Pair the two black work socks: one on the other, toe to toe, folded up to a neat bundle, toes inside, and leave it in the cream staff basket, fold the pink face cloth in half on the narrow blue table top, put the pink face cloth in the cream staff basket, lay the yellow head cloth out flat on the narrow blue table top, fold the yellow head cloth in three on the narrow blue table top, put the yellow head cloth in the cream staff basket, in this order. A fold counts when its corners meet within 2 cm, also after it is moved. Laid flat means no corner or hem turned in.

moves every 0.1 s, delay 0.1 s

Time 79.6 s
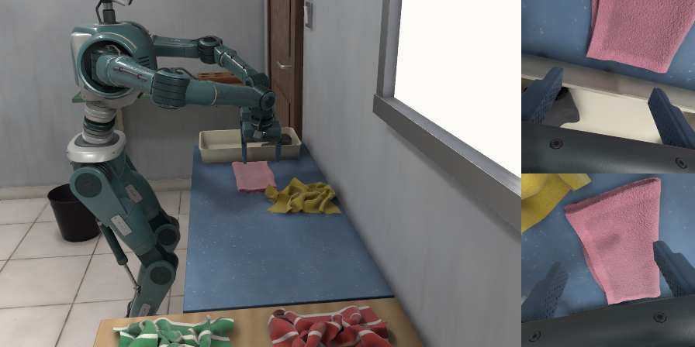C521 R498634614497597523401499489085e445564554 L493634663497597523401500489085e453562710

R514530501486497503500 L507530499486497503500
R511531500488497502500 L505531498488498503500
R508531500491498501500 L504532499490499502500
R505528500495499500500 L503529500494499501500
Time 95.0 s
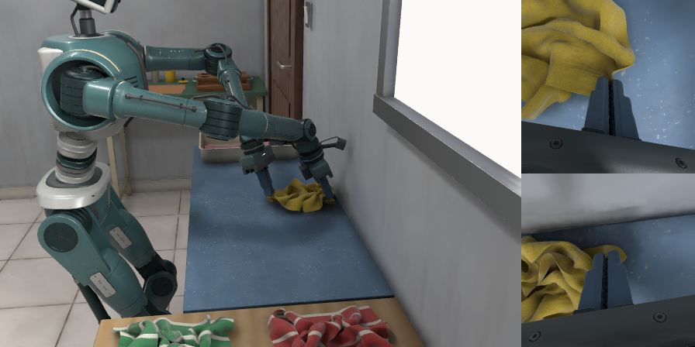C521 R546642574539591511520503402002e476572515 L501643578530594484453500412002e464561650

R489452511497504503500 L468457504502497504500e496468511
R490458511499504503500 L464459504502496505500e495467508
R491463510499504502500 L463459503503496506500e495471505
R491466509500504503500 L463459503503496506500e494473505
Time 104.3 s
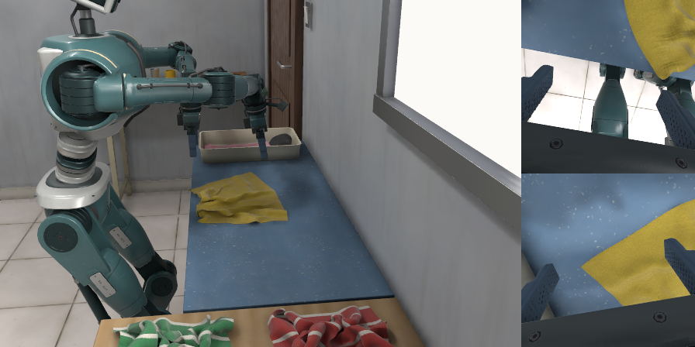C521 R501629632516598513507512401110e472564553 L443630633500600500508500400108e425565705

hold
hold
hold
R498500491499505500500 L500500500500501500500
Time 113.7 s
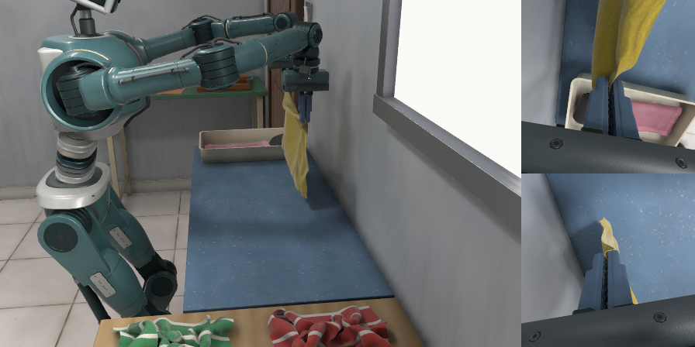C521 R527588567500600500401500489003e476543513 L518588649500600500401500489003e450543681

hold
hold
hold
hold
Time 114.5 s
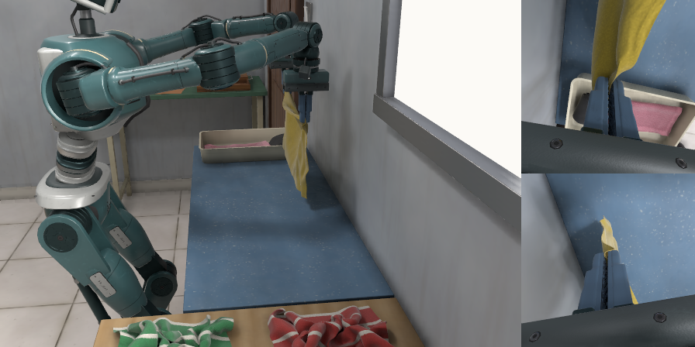C521 R527588567500600500401500489003e476543513 L518588649500600500401500489003e450544681

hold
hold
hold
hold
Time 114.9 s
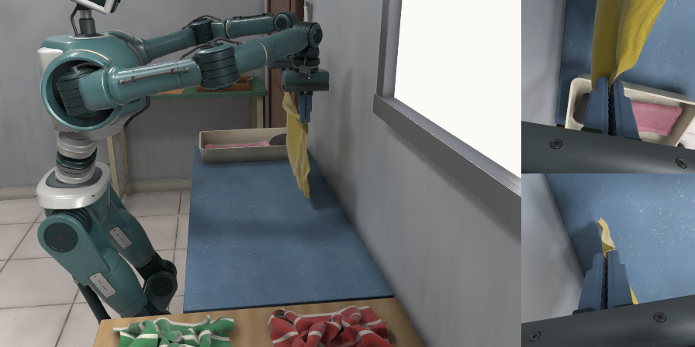C521 R527588567500600500401500489003e476543513 L518588649500600500401500489003e450544681

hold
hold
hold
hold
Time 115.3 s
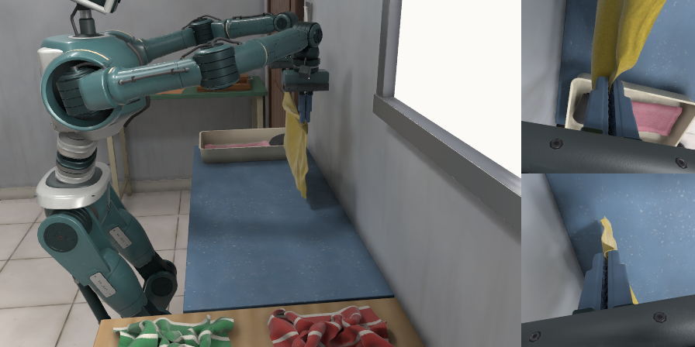C521 R527588567500600500401500489003e476543513 L518588649500600500401500489003e450544681

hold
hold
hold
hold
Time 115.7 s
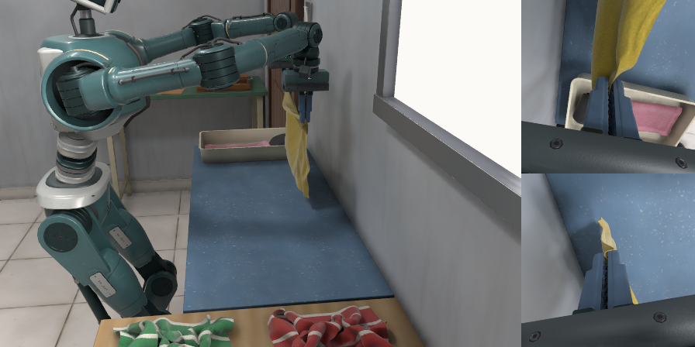C521 R527588567500600500401500489003e476543513 L518588649500600500401500489003e450544681

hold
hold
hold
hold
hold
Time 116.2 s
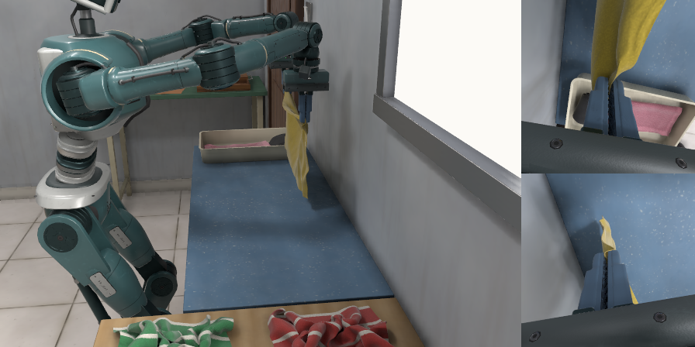C521 R527588567500600500401500489003e476543513 L518588649500600500401500489003e450544681

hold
R499502500 L499502501
R495513498 L495513503
R489526496 L489526505
R482536495 L481537504
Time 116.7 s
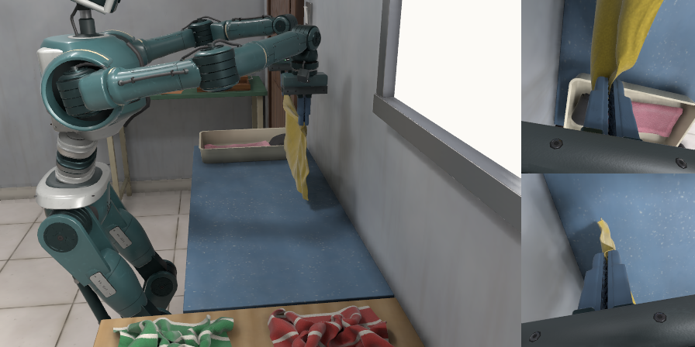C521 R525592566500600500401500489003e476544512 L516592649500600500401500489003e450544682

R476540495 L476541502e485515522
R471540495 L471540500e483514522
R468539496 L468538499e482514521
R467537496 L466538498e484516518
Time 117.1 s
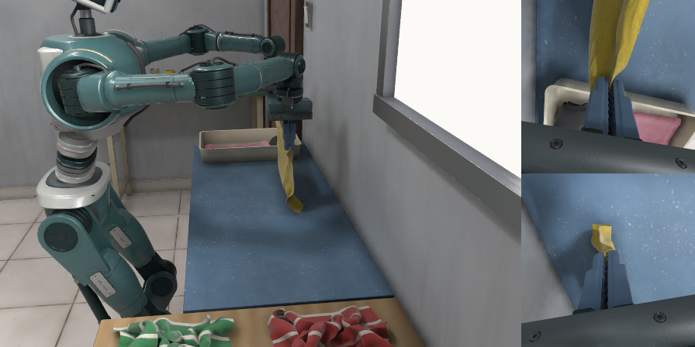C521 R515608564500600500401500489003e475551502 L506608650501600500401501489003e444551690

R466536496 L466537497e484513516
R465536496e495511486 L466536497
R465536496e495512487 L465536497e491507508
R465535496e497506493 L465535497499500501500e485514512
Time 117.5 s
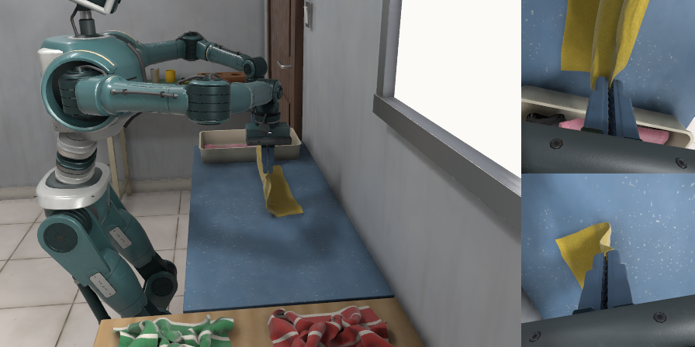C521 R501624563500600500401500489003e473557495 L492624648501600501401501489003e437557697

R464535496e495516491 L464536497e490512508
R464534496 L464535498e485516510
R463533496 L464532497
R461530496 L460531497
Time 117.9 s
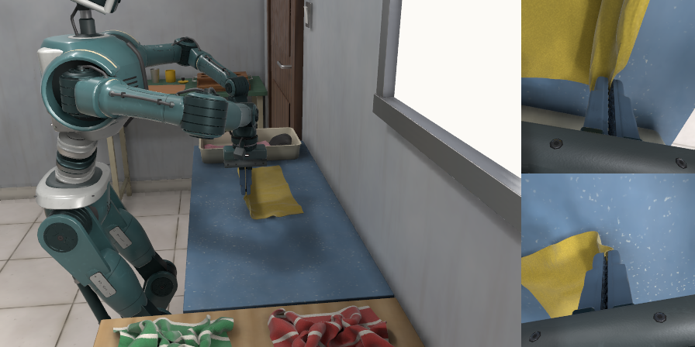C521 R486638561500600500401500489003e471563491 L477638647500600500401500489003e431561702

R458526496 L458527497
R456521496 L456522496
R456518495 L456518496
R462514496 L462514496
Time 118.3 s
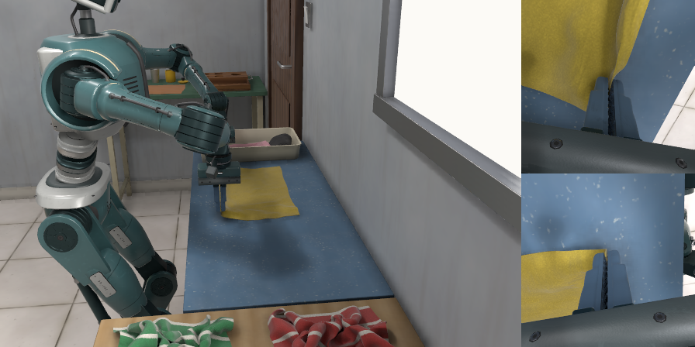C521 R468649559500600500401500489003e469570488 L459649645500600500401500489003e424567705

R471510497 L470511497
R484506498 L483506499
R494502499 L494502500
hold
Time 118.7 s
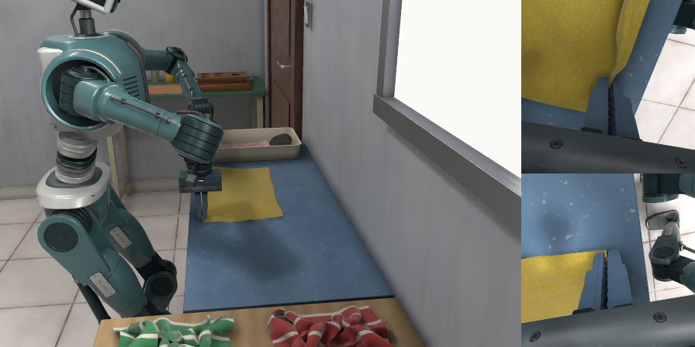C521 R458653558500600500401500489003e467575487 L448653644500600500401500489003e419570707

R500500500
hold
R500501500500500500512 L500500500500501500512
R499502499 L499502502
R498504499500500500521 L497504503500500500522
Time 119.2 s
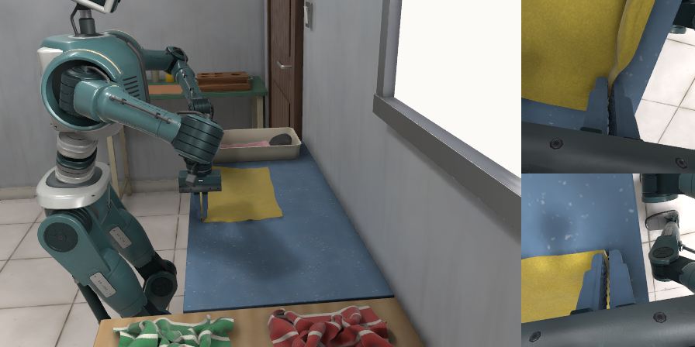C521 R458653558500600500401500489009e467575487 L449653644500600500401500489008e419570707

R494504499 L494505502
R491503499500500500513 L491504500500500500512
R490502499 L490502499
R492500499500500500507 L492499499500500500507
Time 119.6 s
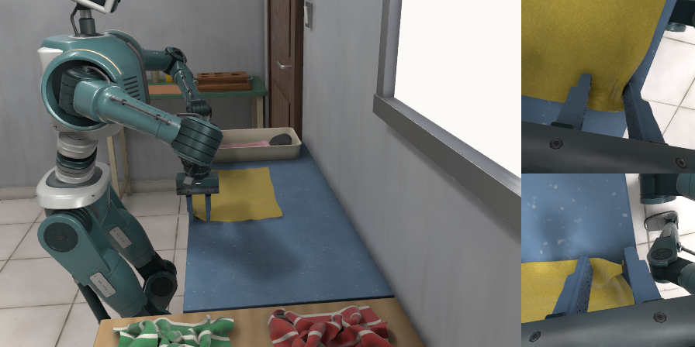C521 R456654558500600500401500489036e467576487 L446654644500600500401500489036e418571708

R495491499 L495491499
R499481500500500500518 L498482499500500500518
R503473501e503482498 L503473500e498486503
R506470501500500500528e503480498 L507469501500500500528
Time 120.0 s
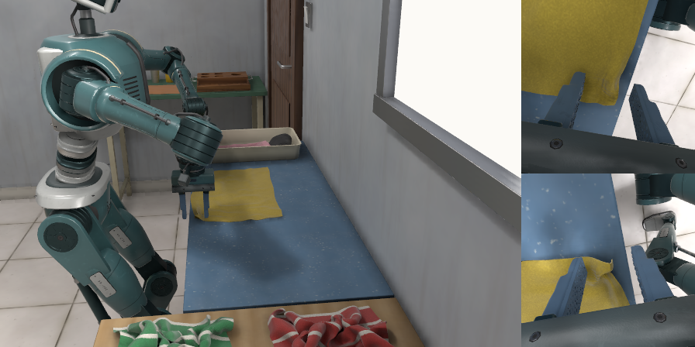C521 R453651557500600500401500489052e467575486 L444651644500600500401500489052e416570709

R510470501e502480497 L509469501
R510474500 L510473500
R507483500 L507484500
L503495500
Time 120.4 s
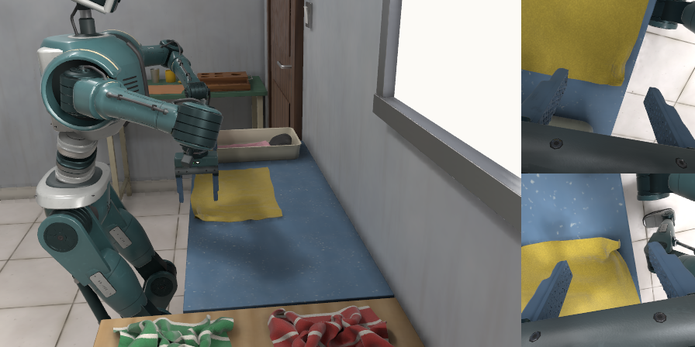C521 R457639558500600500401500489080e468567485 L447638644500600500401500489080e415564710

hold
hold
hold
hold
R507498507499495500503 L500500500500498500500
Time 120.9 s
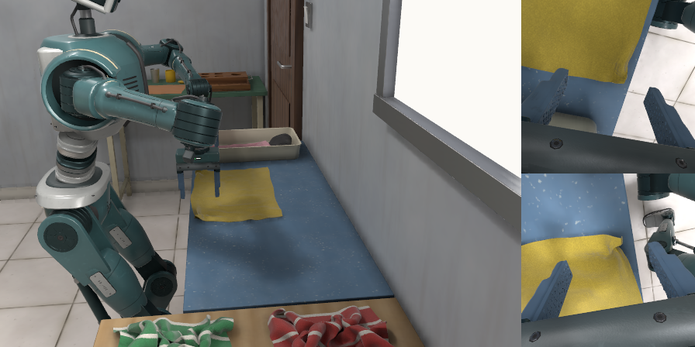C521 R457637558500600500401500489080e468566485 L448637644500600500401500489080e416563709

R515496515499489499504 L500499500500496500503
R521494522499485498500 L500499499500494500500
R523494525498482498503 L499499499500493500500
R525493526498481498500 L499498499501493500500
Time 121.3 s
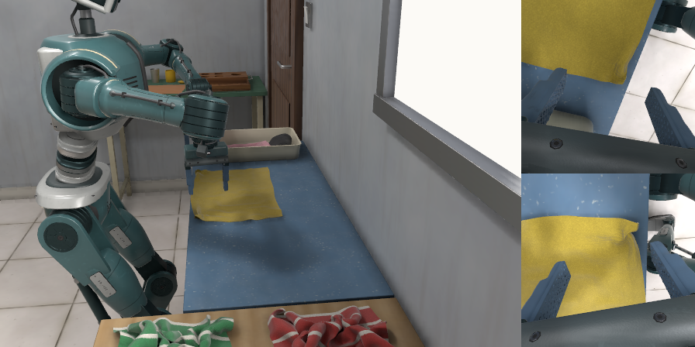C521 R464635564502600499404501473087e471564491 L448637644500600500401500483083e416563709

R525493526499481498500 L500498499501493501500
R523493524499483498500 L500498497501491501500
R520494522500485498504 L499498497501488500505
R517495519500487498500 L499497497501484500500
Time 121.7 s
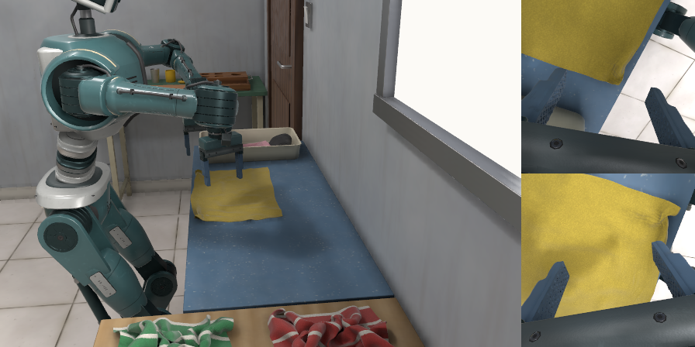C521 R473632575505600497414503449091e475562502 L448636643499600502404500471083e417564709

R514496516500488498500 L499496496501482501507
R513497516500489498500 L499496495501481501500
R513497516500490498503 L498496495501481501510
R512497517500489498500 L498496495501480501500
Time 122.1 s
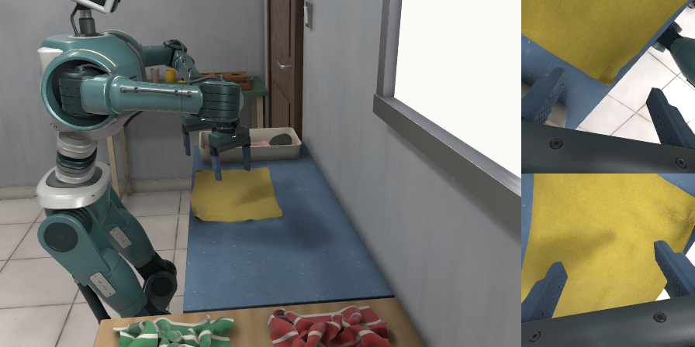C521 R479631582508600498424505435094e477561509 L447634642498600503415500447089e420564708

R511497517500489499500 L498497495501480501503e507499497
R510498517500489499500 L498497494501481501500e508497497
R510498517500490498503 L499497494500481501500
R510498518500490498500 L499496494500481501500
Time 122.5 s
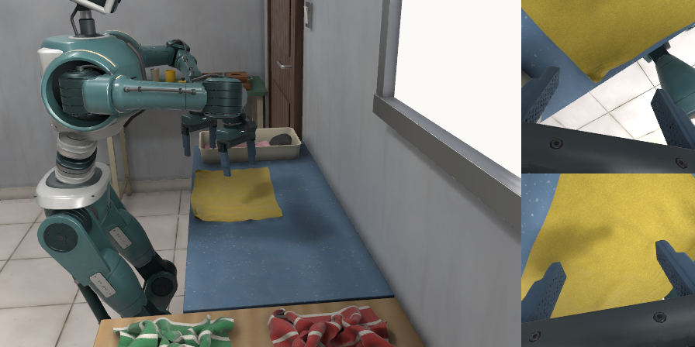C521 R484630589510600499436505424097e478560516 L447633639496600504434500425096e423564706

R510498519500489498500 L498497494501481502505
R509499519500489498500 L498497493501481502500
R508499519500489498503 L498497493500480501503
R507499519500490499500 L498497493500481501500
